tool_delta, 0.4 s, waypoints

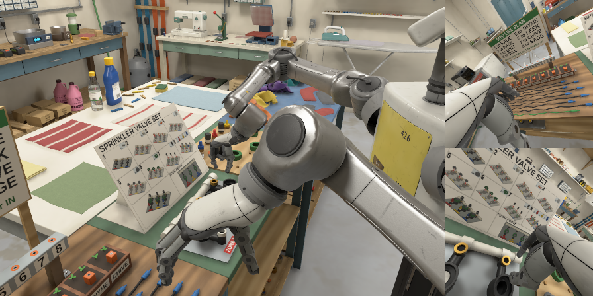R 1 619 1058, 0 100 0, -77 0 64, 19, tips 15 26 134, 17 76 135, 7 47 80, -11 44 71. L -14 388 383, 0 100 0, 100 0 4, 104, tips 9 10 133, 25 -112 135, 7 -113 135, -11 -113 131. Base. Camera 1567, 0 46 89, 100 -1 0

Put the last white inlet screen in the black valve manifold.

R373582500500500519501t500500500i500500500m500499500r500500499 L500500500500500500500 B500500500
